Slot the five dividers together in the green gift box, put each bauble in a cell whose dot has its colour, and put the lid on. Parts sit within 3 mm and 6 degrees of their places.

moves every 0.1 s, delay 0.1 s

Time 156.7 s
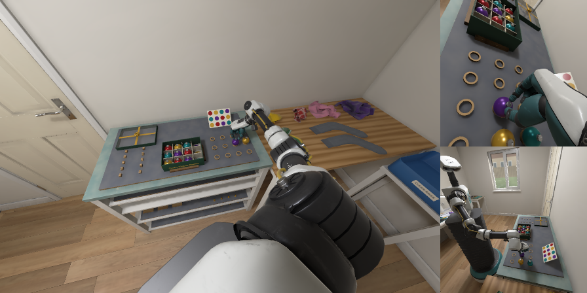C549 R524657408500600500403500523003t515533624i516559626m507544574r490540566l478539559e556596327 E458549

Rt501501500i501496499
Rt501507498i501492497m500500498r500500498l501500499
Rt502512495i502488495m500500497r500500497l501500497
Rt502513495i502487495m500500497
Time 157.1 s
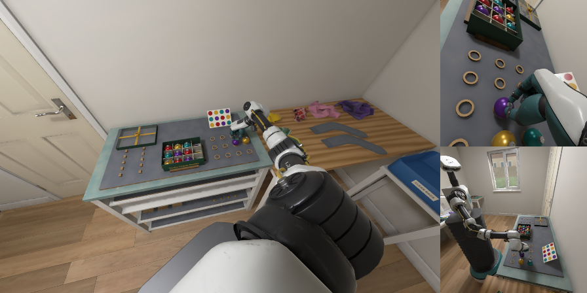C549 R524658408500600500403500523002t515533625i516557626m507544574r490540566l479539559e555596328 E458549

Rm500500497r500500497l501500497
Rt501511497m500500497r500500497l501501498
R501494498m500500497l501501498
R501484498m500500497r500500497l500500498
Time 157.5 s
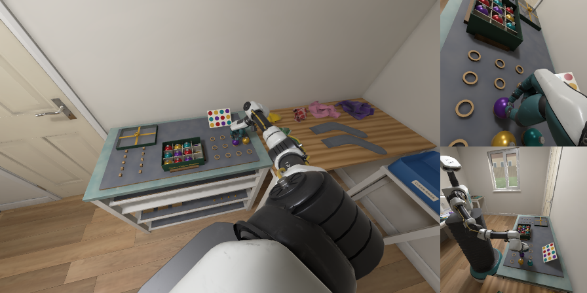C549 R524659408500600500403500523000t515535624i516557626m507544570r490540562l479539555e555596327 E458549

R495470498
R485460497501501500500m500500497r500501497l500500498
R470462495501503500500
R456475493500506500500m500500497r500501498l500501498
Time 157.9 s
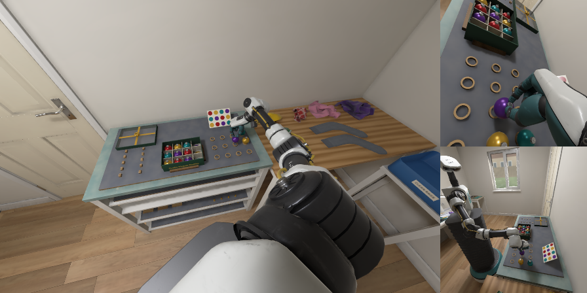C549 R522650408500600500403500523000t515535624i516557626m507544567r490540559l479539553e559594327 E458549

R445486493499508500500
R442493494500508500500m500501498r499501499l500501499
R442494494500507500500
R443495493501507500500
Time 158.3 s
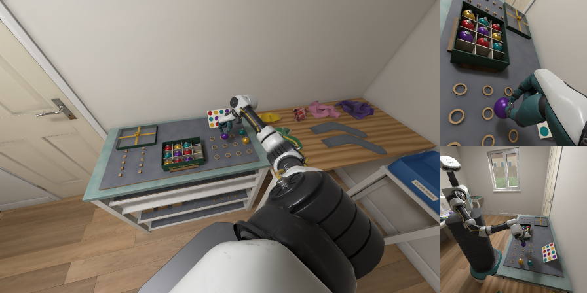C549 R503643406500600500405500532001t515535624i516557626m507544564r490541557l479541551e552600326 E458549

R443494493500507500500m500500499r500501499l500501500
R443494493501507500500
R444495493500507500500
R445498493500507500500
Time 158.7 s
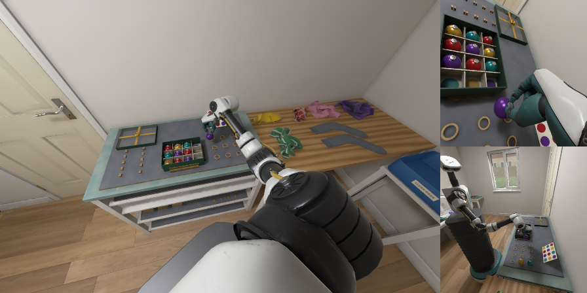C549 R482642404500600500409500540001t515535624i516557626m507545563r490542556l478542551e535606324 E458549

R455504494500506500500
R472513496
R488515497
R498509498
